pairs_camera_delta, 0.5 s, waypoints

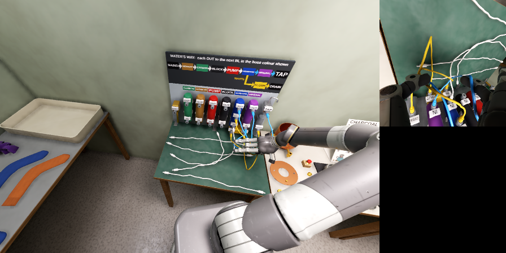R 379 149 931, -34 39 86, -93 -26 -25, 66, tips 0 -39 165, 30 124 158, 0 50 167, -30 121 161. Base. Head -8 48. Camera 1712, 0 -67 -74

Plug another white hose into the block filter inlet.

position x=-8 y=-6 z=+0 rotation rx=+0.0 ry=-6.4 rz=+5.4 grip=-6 thumb thumb_x=+0 thumb_y=-2 thumb_z=+1 index index_x=+0 index_y=+1 index_z=-1 middle middle_x=+0 middle_y=-8 middle_z=+1 ring ring_x=+0 ring_y=+5 ring_z=-5 | base forward=+0 left=+0 turn_left=+0.1
